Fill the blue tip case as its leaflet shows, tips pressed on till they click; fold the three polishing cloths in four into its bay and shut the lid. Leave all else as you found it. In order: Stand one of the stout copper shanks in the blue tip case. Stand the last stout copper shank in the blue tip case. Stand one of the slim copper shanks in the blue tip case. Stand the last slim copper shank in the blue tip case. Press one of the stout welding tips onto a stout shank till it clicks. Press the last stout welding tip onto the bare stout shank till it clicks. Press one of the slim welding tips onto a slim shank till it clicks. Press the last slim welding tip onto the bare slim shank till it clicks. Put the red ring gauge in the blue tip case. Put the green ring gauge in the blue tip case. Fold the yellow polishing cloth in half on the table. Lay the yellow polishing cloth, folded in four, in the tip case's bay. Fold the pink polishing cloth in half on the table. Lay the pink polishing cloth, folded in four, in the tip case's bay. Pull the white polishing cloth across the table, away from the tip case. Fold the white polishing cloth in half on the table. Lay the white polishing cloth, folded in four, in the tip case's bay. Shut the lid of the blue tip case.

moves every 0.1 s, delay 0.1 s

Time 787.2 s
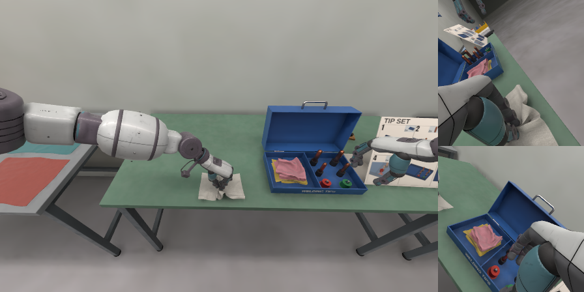C543 R621608335500600501469500595055t521520653i530596655m506596654e672525208 L501655351500600500400500500000t521454654i531438655m506440654e383546317 E500544

L500484500
L500484500e498490499
L500484500499500500500e498489499
L500484500
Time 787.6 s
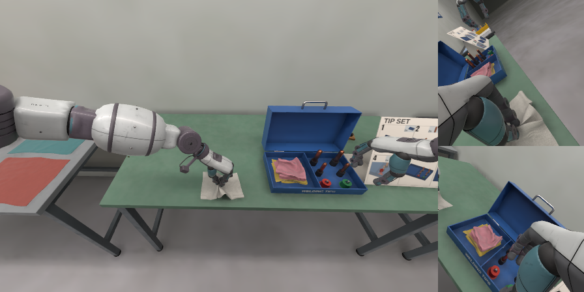C543 R621608335500600501469499595055t521520653i530596655m506596654e672525208 L501649351500600501400500500000t521454654i531438655m506440654e382543317 E500544

L500484500
L500484500
L500484500
L500484501
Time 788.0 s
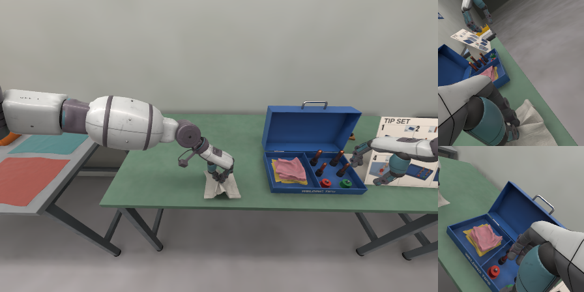C543 R621608335500600501469499595055t521520653i530596655m506596654e672525208 L501642351500600500400500500000t521454654i531438655m506440654e381539316 E500544

L501485501e499490499
L502484501e499489499
L502484501e499490499
L501485502e499492499
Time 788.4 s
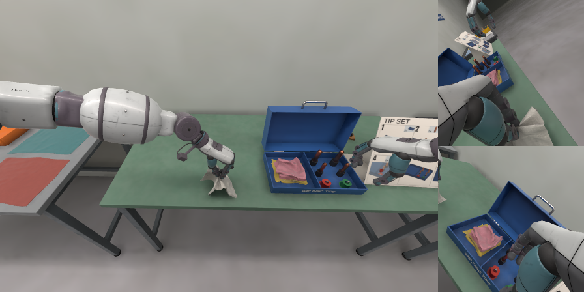C543 R621608335500600501469499595055t521520653i530596655m506596654e672525208 L501635351500600500400500500000t521454654i531438655m506440654e380535316 E500544

L502484503
L502484502
L502485502
L502485503
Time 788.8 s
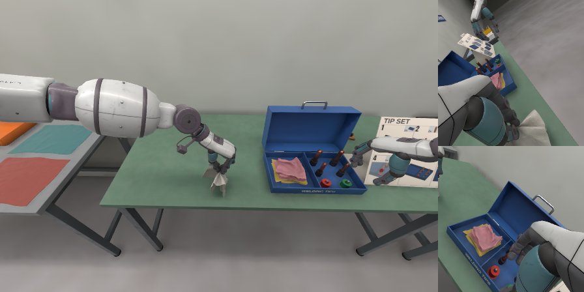C543 R621608335500600501469499595055t521520653i530596655m506596654e672525208 L502628352500600500400500500000t521454654i531438655m506440654e380532315 E500544

L502485503
L502485503e499492499
L502488502e501491500
L501492501
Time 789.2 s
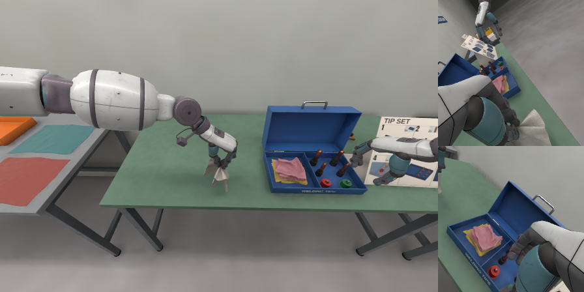C543 R621608335500600501469500595055t521520653i530596655m506596654e672525208 L503622353500600500400500500000t521454654i531438655m506440654e380529315 E500544

L501495501
hold
hold
L500500500
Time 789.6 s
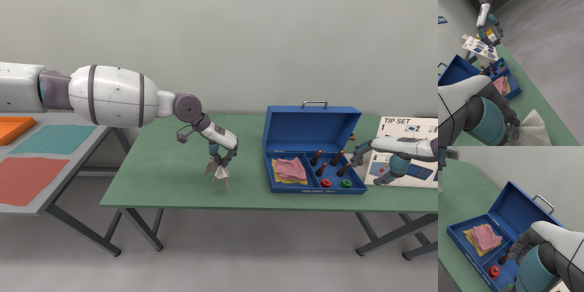C543 R621608335500600501469499595055t521520653i530596655m506596654e672525208 L503620354500600500400500500000t521454654i531438655m506440654e380528315 E500544

L500500500500499500500
hold
hold
hold
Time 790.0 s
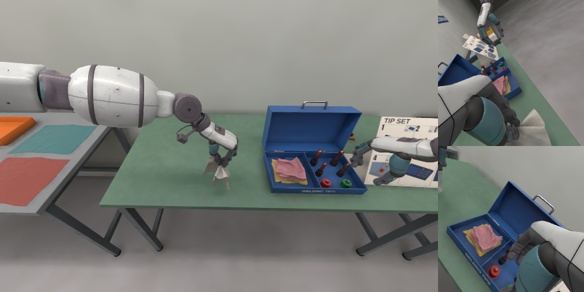C543 R621608335500600501469499595055t521520653i530596655m506596654e672525208 L503620354500600500400500499000t521454654i531438655m506440654e380527315 E500544

hold
hold
hold
hold
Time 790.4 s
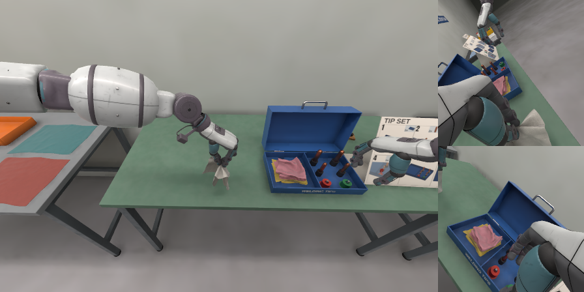C543 R621608335500600501469500595055t521520653i530596655m506596654e672525208 L503620354500600500400500499000t521454654i531438655m506440654e380527315 E500544

hold
hold
hold
hold
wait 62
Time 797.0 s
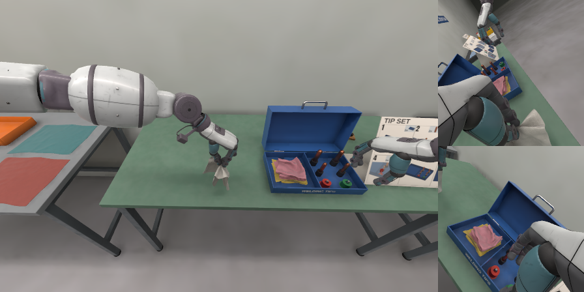C543 R621608335500600501469500595055t521520653i530596655m506596654e672525208 L503620354500600500400500499000t521454654i531438655m506440654e380527315 E500544

hold
hold
hold
hold
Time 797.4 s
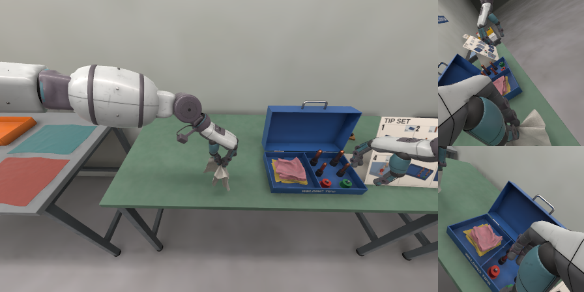C543 R621608335500600501469500595055t521520653i530596655m506596654e672525208 L503620354500600500400500499000t521454654i531438655m506440654e380527315 E500544

hold
hold
hold
hold
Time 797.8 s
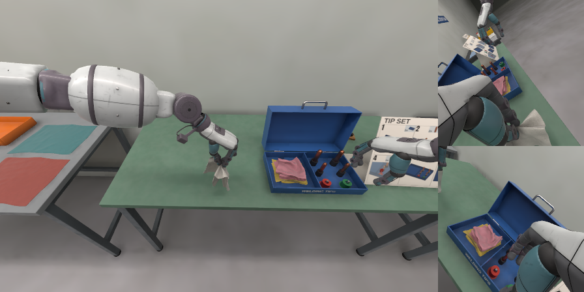C543 R621608335500600501469500595055t521520653i530596655m506596654e672525208 L503620354500600500400500499000t521454654i531438655m506440654e380527315 E500544

hold
hold
hold
hold
hold
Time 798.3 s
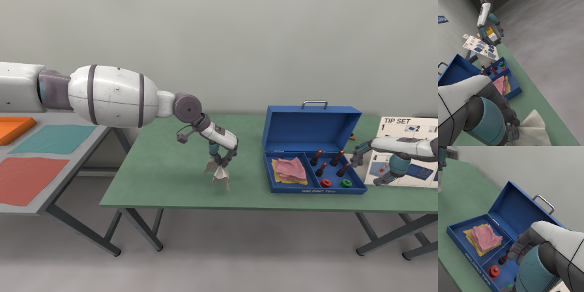C543 R621608335500600501469500595055t521520653i530596655m506596654e672525208 L503620354500600500400500499000t521454654i531438655m506440654e380527315 E500544

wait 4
L501500501
L504500502
L508500504
L511500506
L514500507
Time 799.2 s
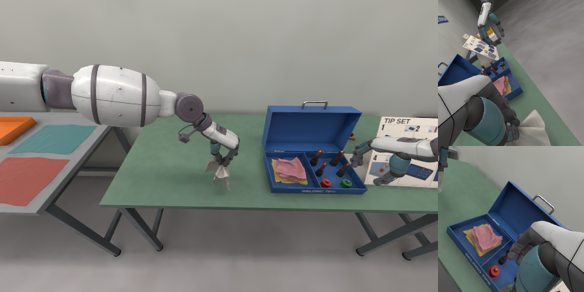C543 R621608335500600501469500595055t521520653i530596655m506596654e672525208 L505620355500600500400500500000t521454654i531438655m506440654e382528316 E500544

L516500508
L516500509e515501509
L516500509e516500509
L517500508e517499509
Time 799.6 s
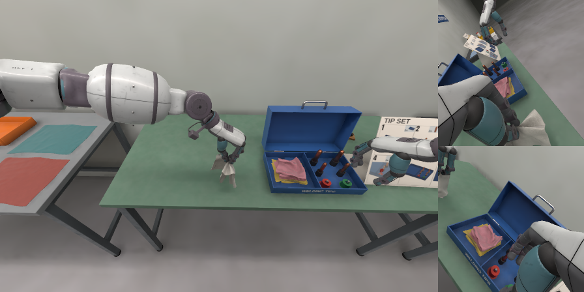C543 R621608335500600501469500595055t521520653i530596655m506596654e672525208 L512620358500600499400500500000t521454654i531438655m506440654e389529320 E500544

L517501508e515500508
L516501509e515503508
L516501508501501499500e516502508
L516500508e515502507
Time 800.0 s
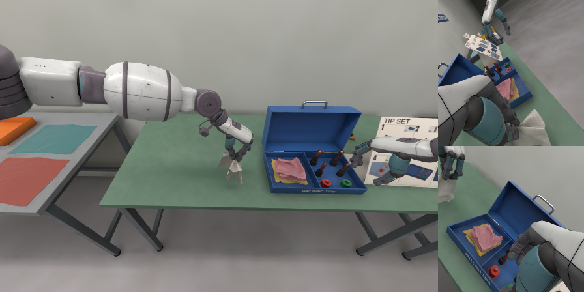C543 R620608335500600501469500595055t521520653i530596655m506596654e672525208 L518621362500600499400500500000t521454654i531438655m506440654e394529323 E500544

L516500508
L516501508
L517502507
L518503507
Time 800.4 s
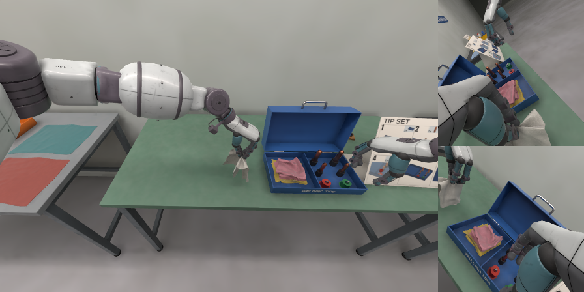C543 R621608335500600501469500595055t521520653i530596655m506596654e672525208 L525621365500600500400500500000t521454654i531438655m506440654e401531326 E500544

L517503506
L517504505e516501506
L517504504e517500506
L517505503500500500500e518502506
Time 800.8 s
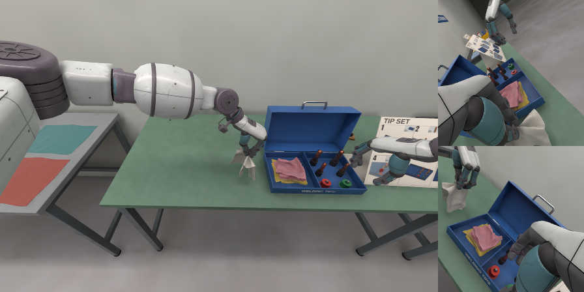C543 R621608335500600501469500595055t521520653i530596655m506596654e672525208 L532622368500600500400500500000t521454654i531438655m506440654e408532329 E500544

L517504503e516502505
L518505503
L518505502
L518505502
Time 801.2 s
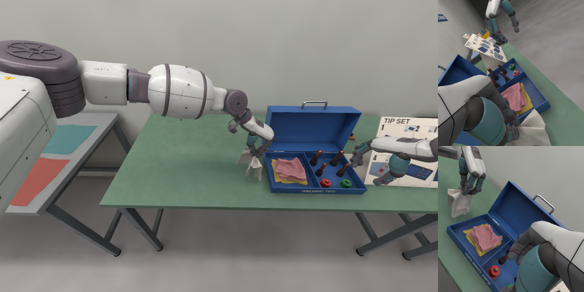C543 R621608335500600500469500595055t521520653i530596655m506596654e672525208 L539624370500600500400500500000t521454654i531438655m506440654e415534332 E500544

L517504502
L518504500
L518503500e516499503
L518504500e517499503
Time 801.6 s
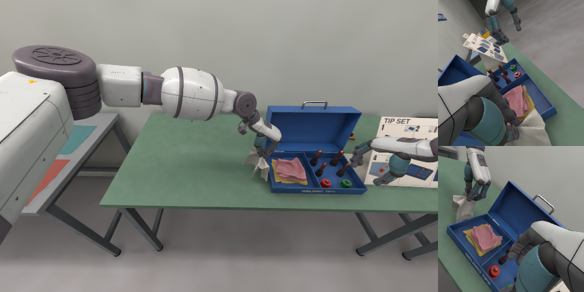C543 R621608335500600501469500595055t521520653i530596655m506596654e672525208 L547626370500600500400500500000t521454654i531438655m506440654e422536333 E500544

L518503501e517500503
L519503500
L518503499
L518503499
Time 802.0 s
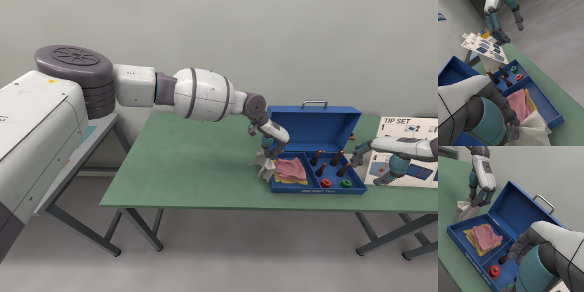C543 R620608335500600500469500595055t521520653i530596655m506596654e672525208 L555628370500600500400500501000t521454654i531438655m506440654e430536335 E500544

L518504500
L518504500
L518505500e517501501
L518506499
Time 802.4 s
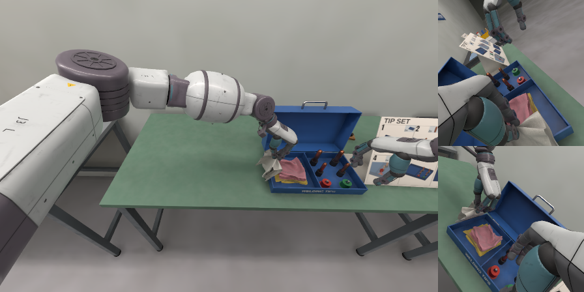C543 R621608335500600501469500595055t521520653i530596655m506596654e672525208 L562629370500600500400500500000t521454654i531438655m506440654e437538336 E500544

L517506500
L516506499
L513504500
L509503500
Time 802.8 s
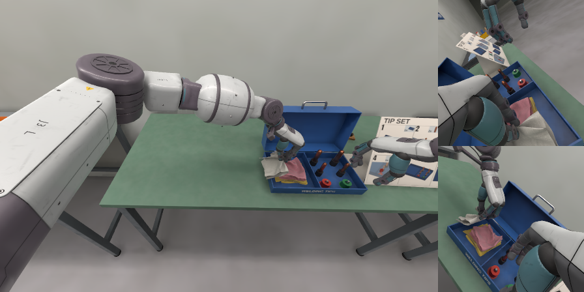C543 R620608335500600501469500595055t521520653i530596655m506596654e672525208 L570632370500600500400500501000t521454654i531438655m506440654e444540336 E500544

L505502500
hold
L501500500
hold
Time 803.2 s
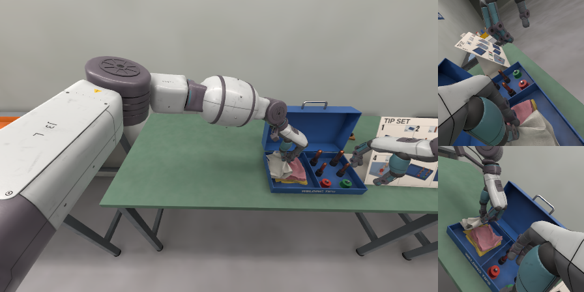C543 R620608335500600501469500595055t521520653i530596655m506596654e672525208 L572633370500600500400500500000t521454654i531438655m506440654e447541336 E500544

hold
hold
hold
hold
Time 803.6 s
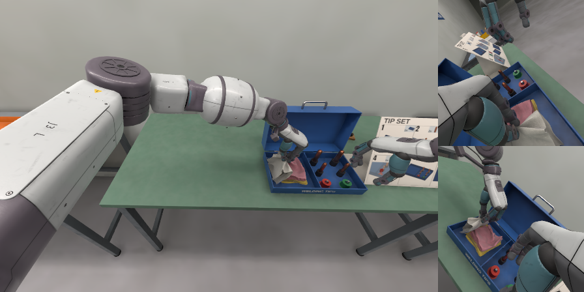C543 R621608335500600501469500595055t521520653i530596655m506596654e672525208 L573633370500600500400500501000t521454654i531438655m506440654e447541336 E500544

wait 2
L501501500
L503502500
L507503500
L509504500e511501500
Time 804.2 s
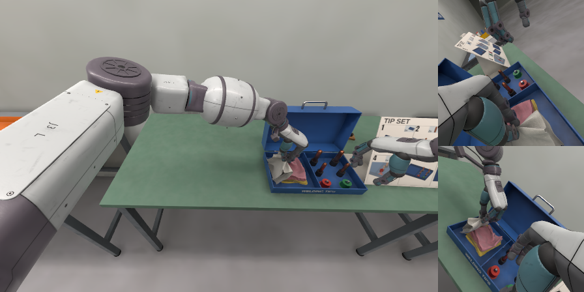C543 R621608335500600501469500595055t521520653i530596655m506596654e672525208 L573633370500600500400500500000t521454654i531438655m506440654e448542336 E500544

L511506500
L512506500500499500500
L513508499
L513507500
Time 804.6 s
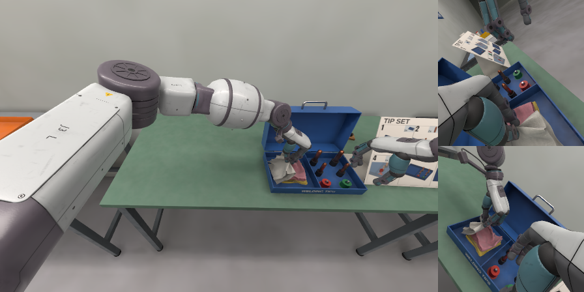C543 R621608335500600501469500595055t521520653i530596655m506596654e672525208 L577635370500600500400500500000t521454654i531438655m506440654e452543336 E500544

L512507501
L512508500
L512508500
L512508500
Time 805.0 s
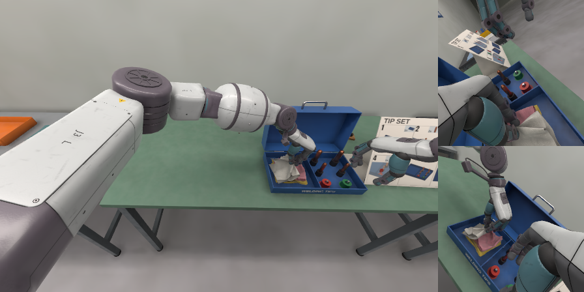C543 R621608335500600501469500595055t521520653i530596655m506596654e672525208 L583639370500600500400500500000t521454654i531438655m506440654e458547336 E500544

L512508500e511514498
L511510499e510518498
L510509500e508517497
L508507500e507514498
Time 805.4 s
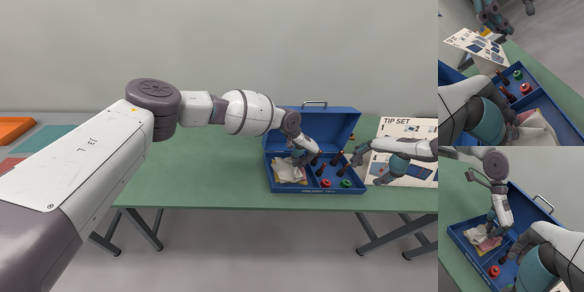C543 R621608335500600501469500595055t521520653i530596655m506596654e672525208 L588642370500600500400500500000t521454654i531438655m506440654e462553335 E500544

L506504501e505512498
L503504500e502510499
L502501500e501505499
hold
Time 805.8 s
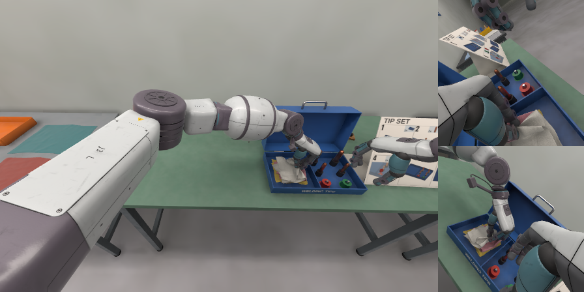C543 R621608335500600501469499595055t521520653i530596655m506596654e672525208 L591645371500600500400500500000t521454654i531438655m506440654e464558334 E500544

hold
hold
hold
hold
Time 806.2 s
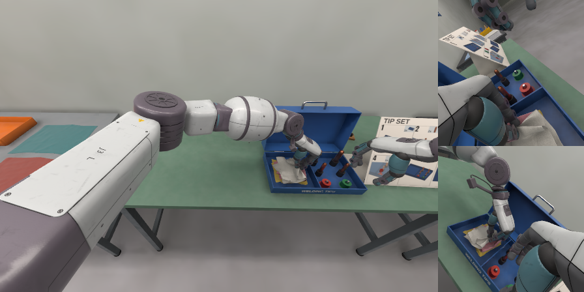C543 R621608335500600501469500595055t521520653i530596655m506596654e672525208 L591645371500600500400500500000t521454654i531438655m506440654e464558334 E500544

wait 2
Lt503475491i498514494m500506497
Lt502487495i498502498m500497499e499505500
L501500500t500504498i499492499m500483501
Lt500512499i499482500m500484500
Lt501515500i500481500m500484500
L500500500t500511501i500486500m500490500
